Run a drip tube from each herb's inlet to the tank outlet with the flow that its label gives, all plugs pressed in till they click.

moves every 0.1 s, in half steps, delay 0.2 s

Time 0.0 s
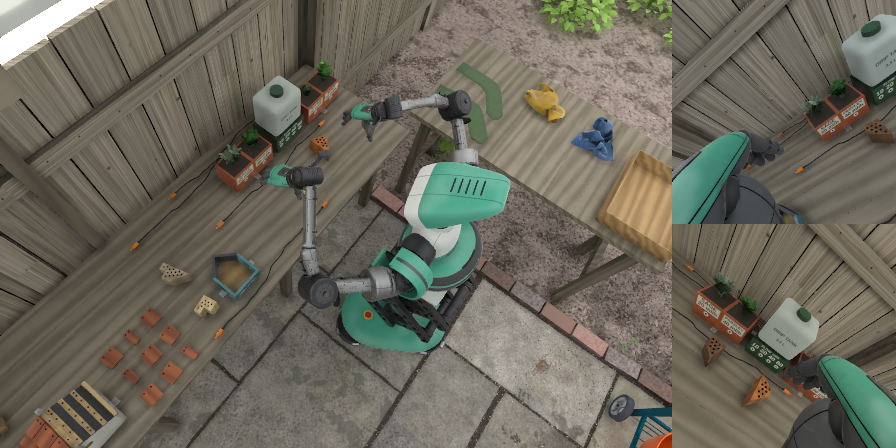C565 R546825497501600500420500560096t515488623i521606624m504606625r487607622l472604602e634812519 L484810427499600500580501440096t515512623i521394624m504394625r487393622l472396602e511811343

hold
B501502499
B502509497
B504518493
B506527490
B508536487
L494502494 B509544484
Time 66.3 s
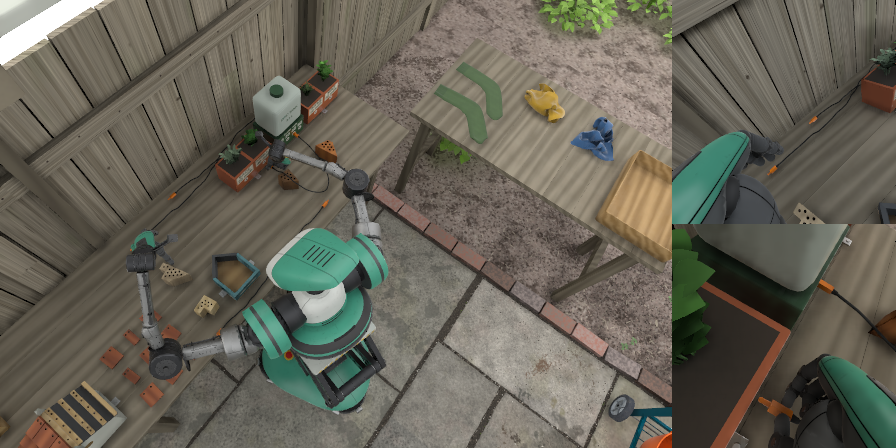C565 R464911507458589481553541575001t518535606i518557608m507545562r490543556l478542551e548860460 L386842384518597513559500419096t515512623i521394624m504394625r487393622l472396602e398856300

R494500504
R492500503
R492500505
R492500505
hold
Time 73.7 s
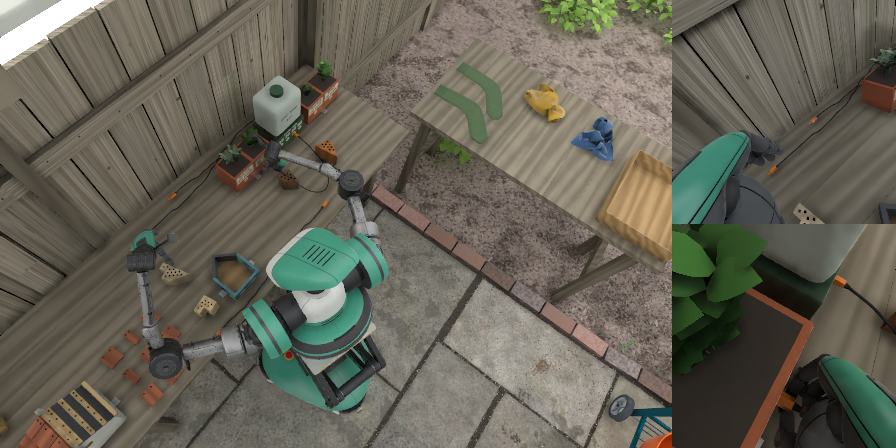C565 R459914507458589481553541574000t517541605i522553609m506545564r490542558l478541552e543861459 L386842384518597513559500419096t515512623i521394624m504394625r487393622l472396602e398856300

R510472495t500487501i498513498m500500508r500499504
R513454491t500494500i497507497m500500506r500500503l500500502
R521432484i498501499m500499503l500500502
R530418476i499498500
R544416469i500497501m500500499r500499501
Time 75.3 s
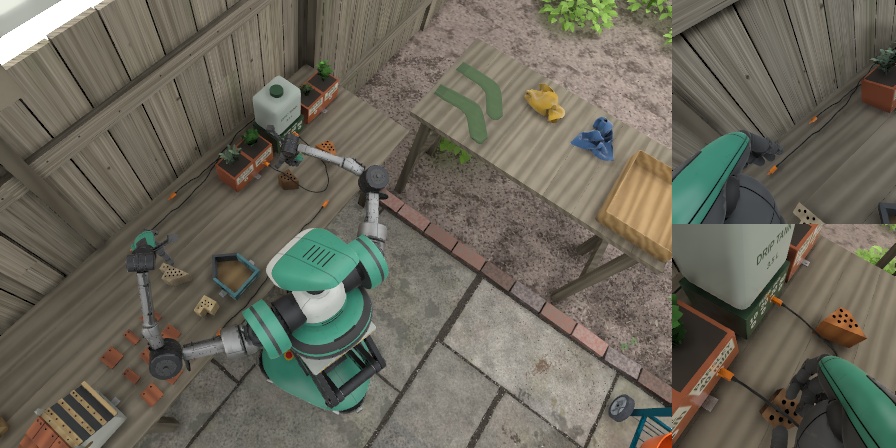C565 R477882493458589482553540574017t517524606i517569607m506544574r490540566l478539560e563850459 L386842384518597513559500419096t515512623i521394624m504394625r487393622l472396602e398856300

B499512525
B498519539
B497525551
B497530561
B496532569
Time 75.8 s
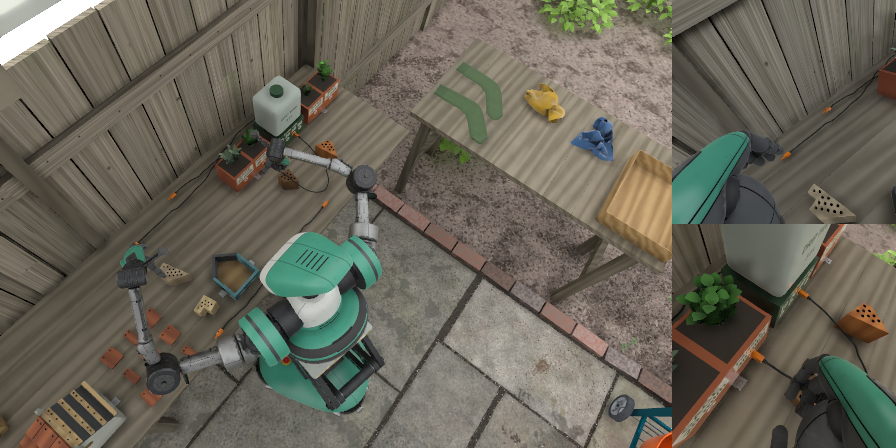C565 R455882482460589477545541580017t517524606i517569607m506544574r490540566l478539560e544850457 L376842364517598515567499426096t515512623i521394624m504394625r487393622l472396602e398856281

B495535574
B495536577
B495536577
B495535575
B496533569
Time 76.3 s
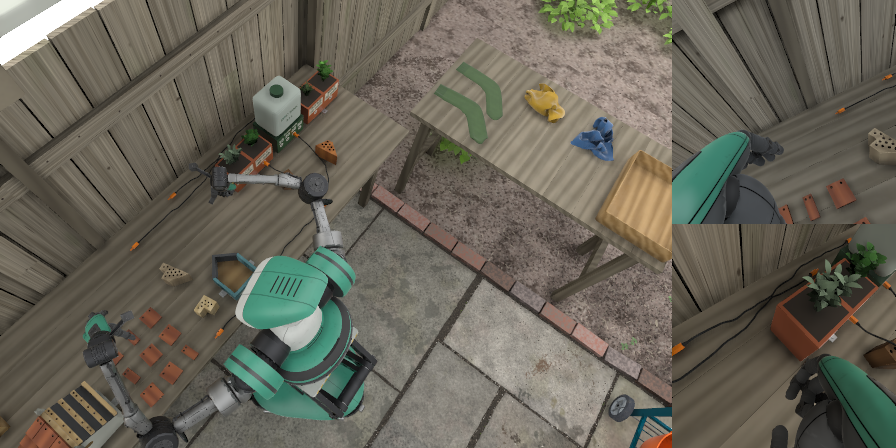C565 R405882444468589467522540589017t517524606i517569607m506544574r490540566l478539560e498849444 L361842308512597519585500447096t515512623i521394624m504394625r487393622l472396602e404856235

B497529561
R502500502 B497524552
B498519540
B499513527
B500506514
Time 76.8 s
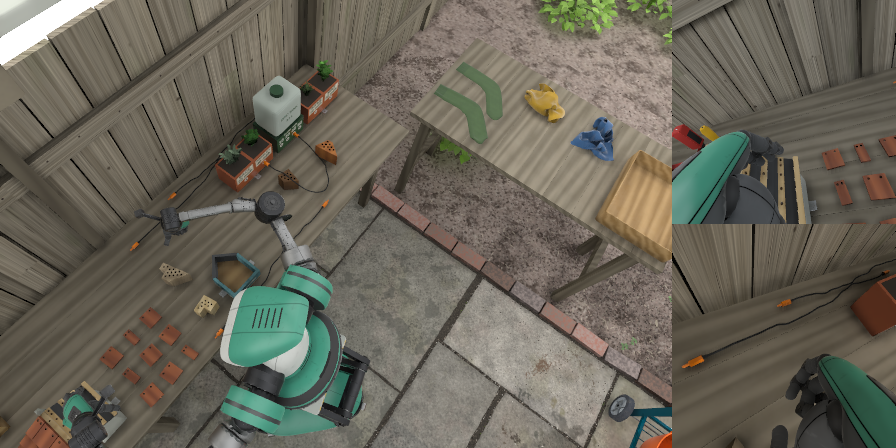C565 R375882405476589462503540592017t517524606i517569607m506544574r490540566l478539560e466850425 L361842263508597521594500466096t515512623i521394624m504394625r487393622l472396602e419856201

hold
hold
hold
hold
hold
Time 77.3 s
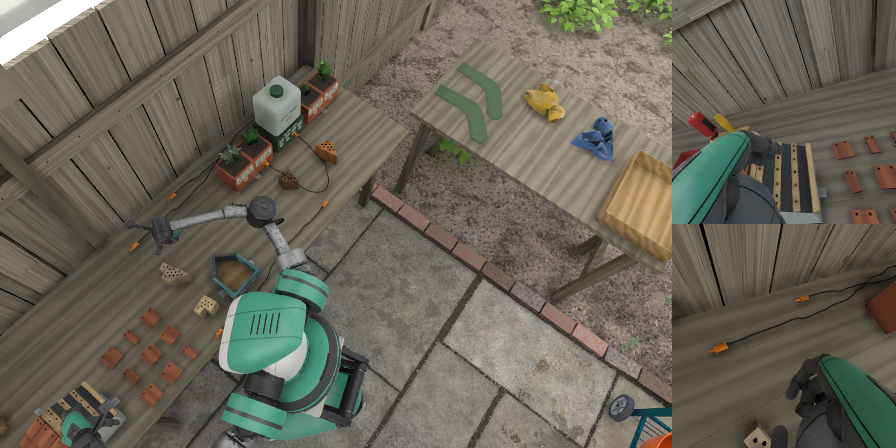C565 R372882401476589461500541591017t517524606i517569607m506544574r490540566l478539560e462850423 L362842260507597521595500468096t515512623i521394624m504394625r487393622l472396602e420856198

hold
hold
R490508507504492500500
R479518512508484501500
R467528518510476501500
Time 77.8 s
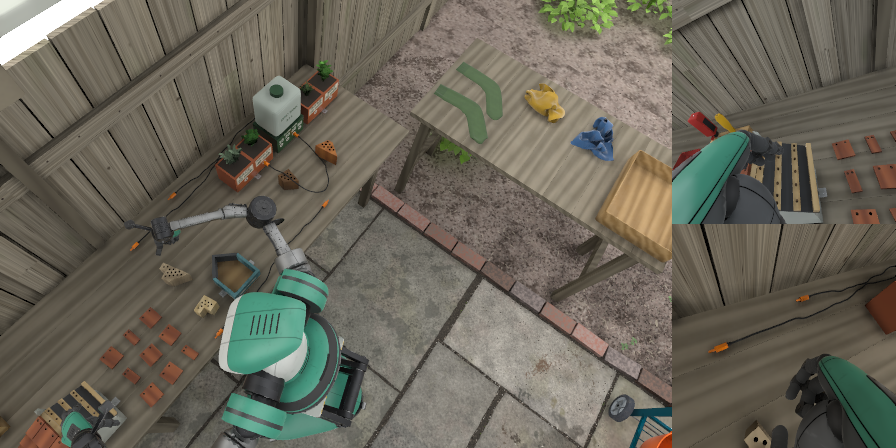C565 R372883401477589461498539592017t517524606i517569607m506544574r490540566l478539560e462850422 L362842259507597521595500468096t515512623i521394624m504394625r487393622l472396602e420856198

R460534523512470501500
R456538527514468503500
R456538527514466505500
R456538525515466507500
R456540525515466507500
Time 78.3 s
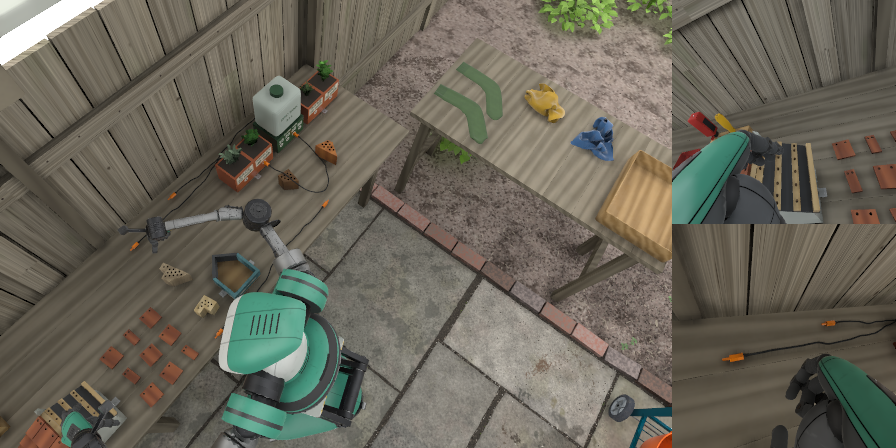C565 R362892408486593466473529592017t517524606i517569607m506544574r490540566l478539560e458853420 L361842259507597521595500468096t515512623i521394624m504394625r487393622l472396602e420856198

R456538525515468509500
R456538525515468509500
R456538527513466509500
R456540527513466511500
R456540525511468513500
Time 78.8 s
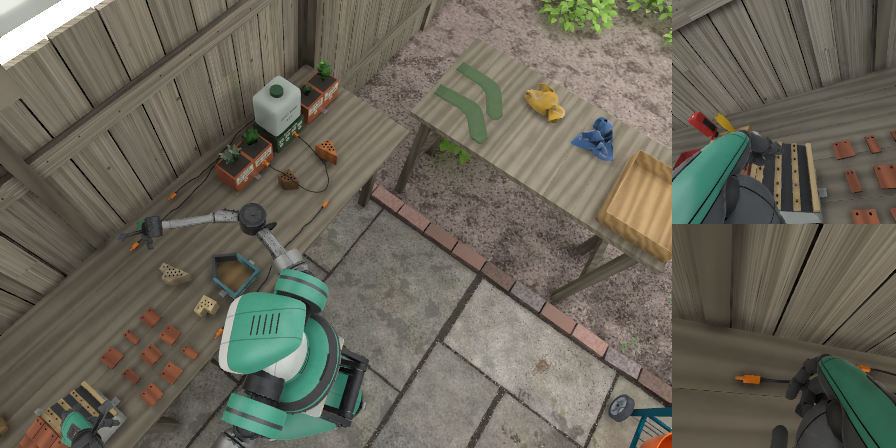C565 R351901414490596474447517583017t517524606i517569607m506544574r490540566l478539560e455857419 L362842259507597521595500468096t515512623i521394624m504394625r487393622l472396602e420856198

R458538525511468511500
R463534521509470511500
R469530518509476511500
R477524514507482510500
R485516509504488506500
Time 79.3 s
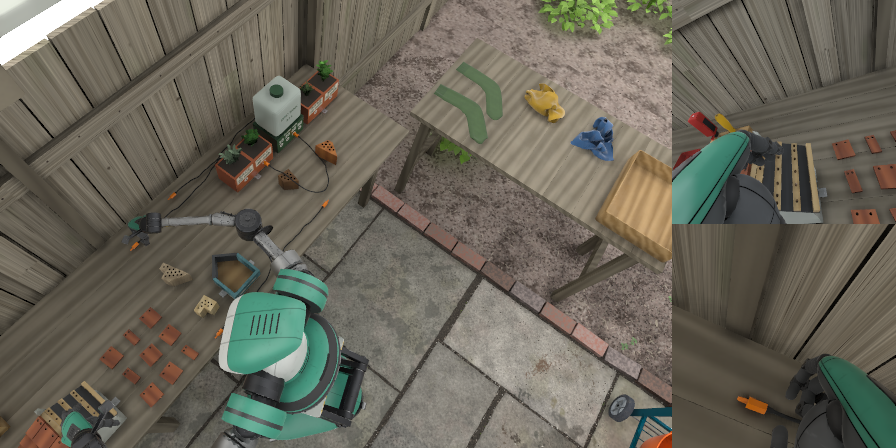C565 R340912422488597481423503564017t517524606i517569607m506544574r490540566l478539560e451864416 L361842259507597521595500468096t515512623i521394624m504394625r487393622l472396602e420856198

R492506505500494504500
R498502502500498502500
R500500500
hold
hold
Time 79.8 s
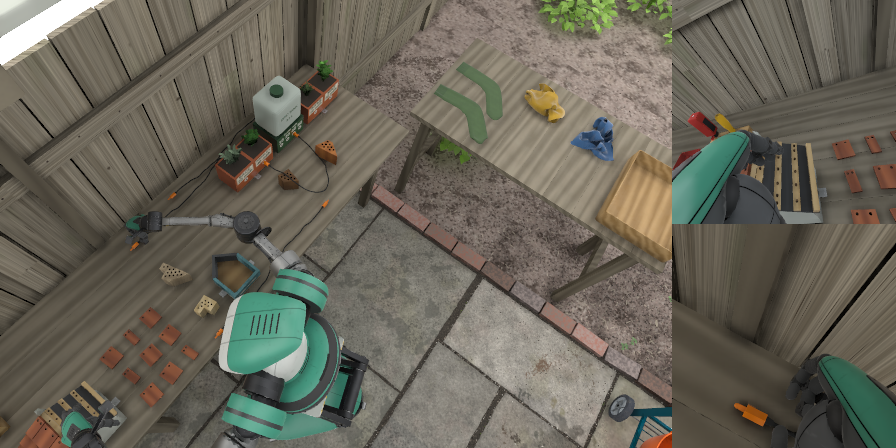C565 R338914423487597482419500559017t517524606i517569607m506544574r490540566l478539560e450865415 L362842259507597521595500468096t515512623i521394624m504394625r487393622l472396602e420856198

hold
hold
R500498498
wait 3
R497512484
R492524469498500500500
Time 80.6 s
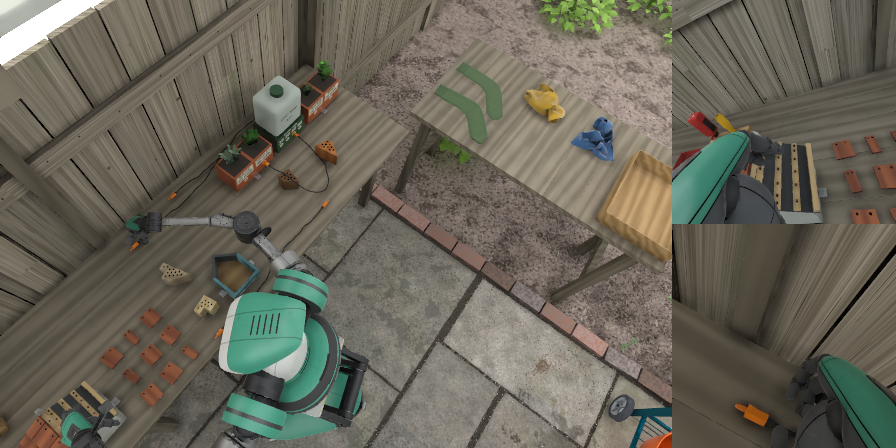C565 R338914423487597482419500559017t517524606i517569607m506544574r490540566l478539560e450865415 L362842259507597521595500468096t515512623i521394624m504394625r487393622l472396602e420856198

R492528471
R495524482
R500518494
R502512498
hold
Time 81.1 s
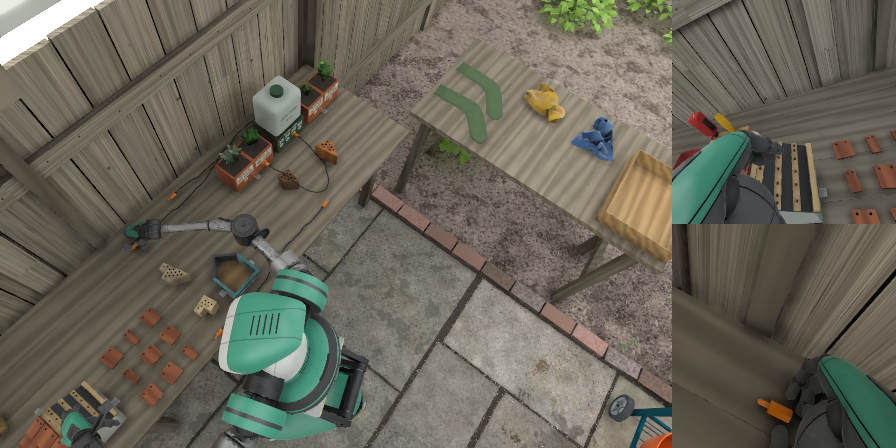C565 R336920417487597481419500559017t517524606i517569607m506544574r490540566l478539560e448868413 L361842259508597521595500468096t515512623i521394624m504394625r487393622l472396602e420856198

R500502500
hold
hold
R500500500t500502501i500498501
R500496500t501504501i501496501
Ri501495500
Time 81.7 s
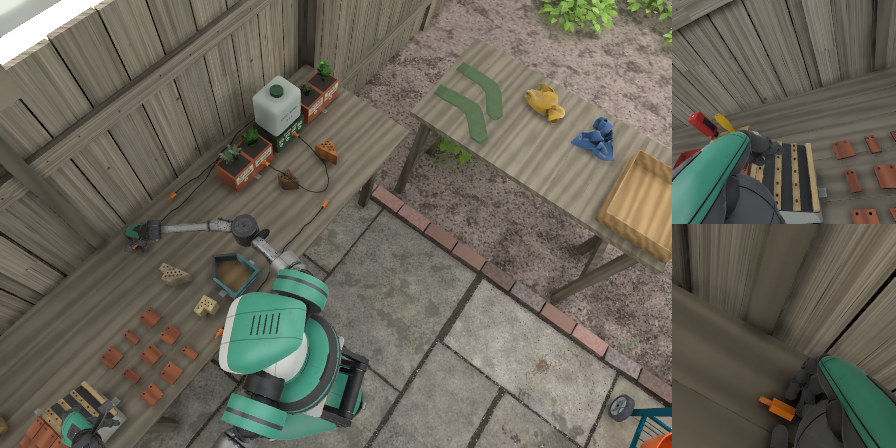C565 R336921418486597481419500559017t517524606i517569607m506544574r490540566l478539560e448868413 L362842259507597521595500468096t515512623i521394624m504394625r487393622l472396602e420856198

Rt501504500i501495500
Ri500495500
Ri500495500
Rt500502500i501495500
Rt500503500i501495500
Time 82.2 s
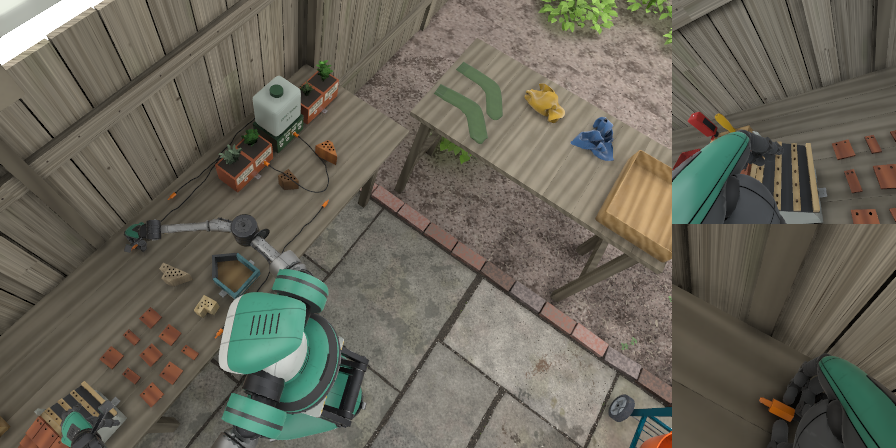C565 R336920417486597481419500559008t518530607i518562608m506544574r490540566l478539560e448868413 L362842259507597521595500468096t515512623i521394624m504394625r487393622l472396602e420856198

Rt500504500i501495500
Rt500504500i500497500
Rt501510495i502490494m500500499r500500499l501500499
Rt502520487i504481485m500500497r500500497l501500497
R500496500t504527479i506474477
R500490500t504526481i505476479m500500497r500500497
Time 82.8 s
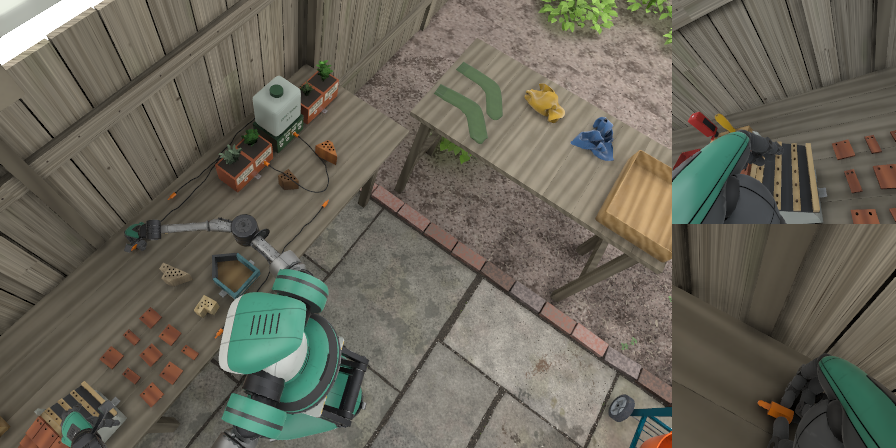C565 R336920418486597481419500559001t518534607i520557608m506544574r490540565l479539559e448868413 L362842259507597521595500468096t515512623i521394624m504394625r487393622l472396602e420856198

R500472500t504527481i506474479m500500497r500500497l501500497
R502450500i506473478m500500497
R504420500498496506500m500500497r500500497
R504398500499492512500i507472476m500500497r500501497l500500498
R506386502497490516500
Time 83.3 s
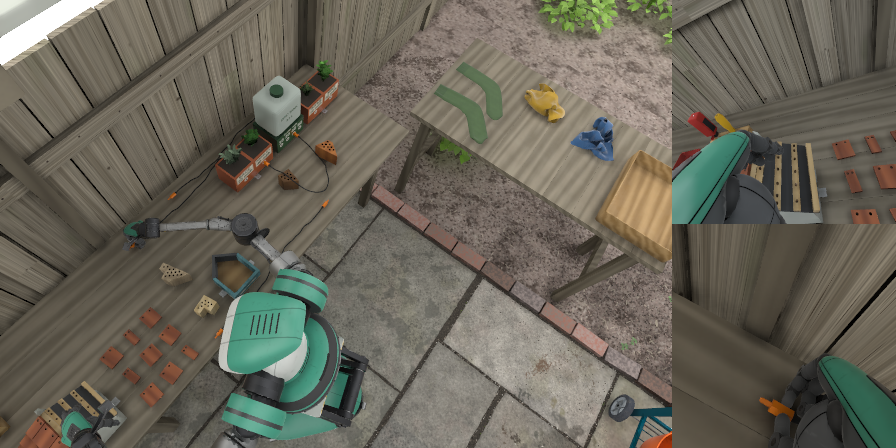C565 R336913417486597481419500559000t518536606i519558608m506544569r490540561l479539555e449864414 L361842259508597521595500468096t515512623i521394624m504394625r487393622l472396602e420856198

R506386500495488520500m500500497r500501497l500501498
R510388499494486525500
R512388501492484527500
R516388503490486525500m500501498r500501499l500501499e532478522
R518388503488488525500e533478520
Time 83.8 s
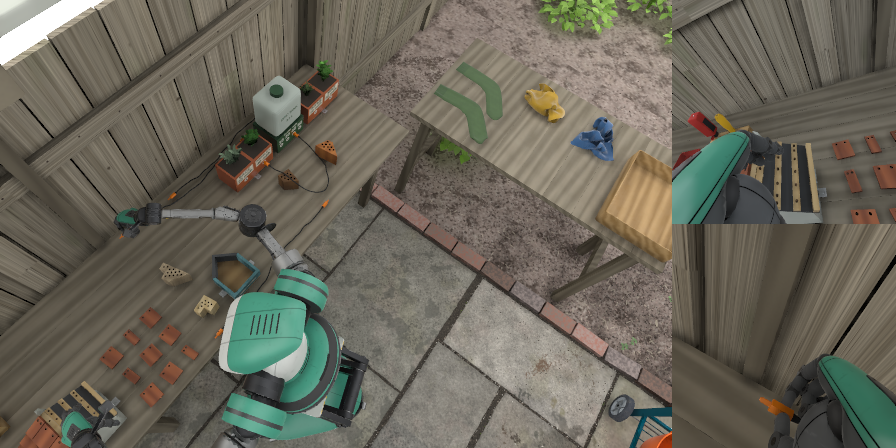C565 R337883417471593476415486550000t519536606i518558609m506544565r490541557l479540552e457857421 L361842259508597521595500468096t515512623i521394624m504394625r487393622l472396602e420856198

R520390505488488523500
R523390506487488521500t503525481i507472475r499501499l500501499
R525390506487488521500
R526392504485490519500
R530392506485492519500
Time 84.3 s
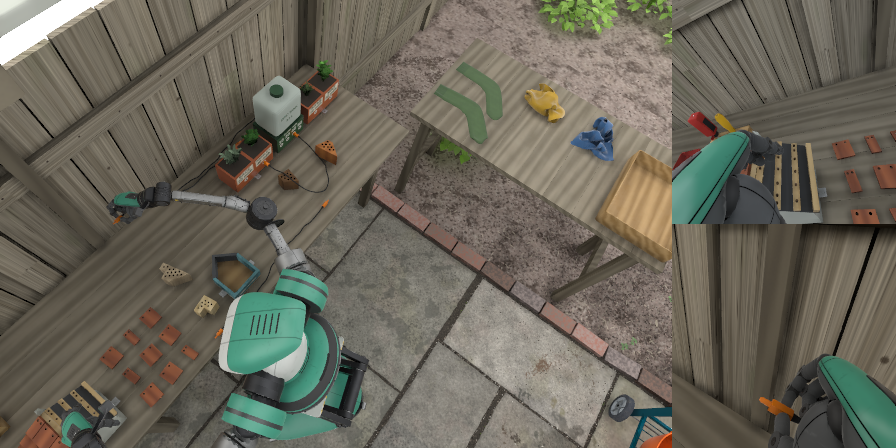C565 R342854417456582463414473543000t519536606i518558609m506545563r490542556l478542551e464853424 L362842259507597521595500468096t515512623i521394624m504394625r487393622l472396602e420856198

R535394508485492517500
R541398507483492515500
R544398505483492515500
R553402506483494513500
R559406508483494511500
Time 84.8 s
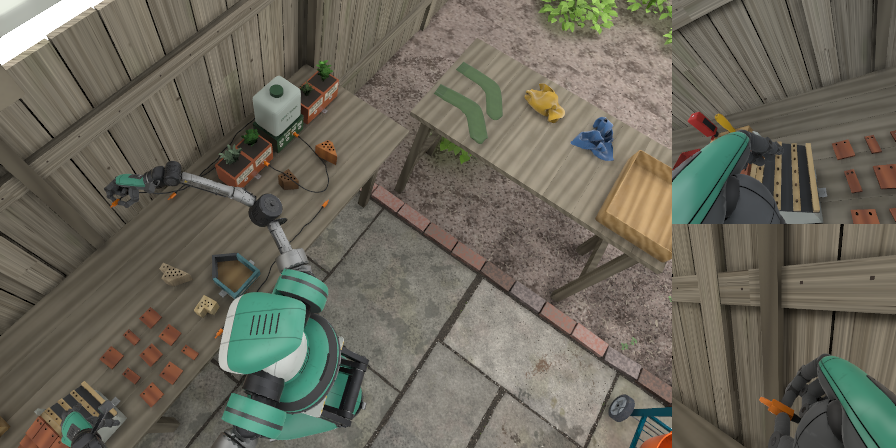C565 R350825418447567449416464541000t519536606i518558609m506545563r490542556l478542551e467848425 L362842259508597521595500468096t515512623i521394624m504394625r487393622l472396602e420856198

R567410507483496511500
R573414507485496509500t502525483i507472474r500501500e535482510
R579420506484496507500e539482511
R583422506484496507500
R587430506484498505500
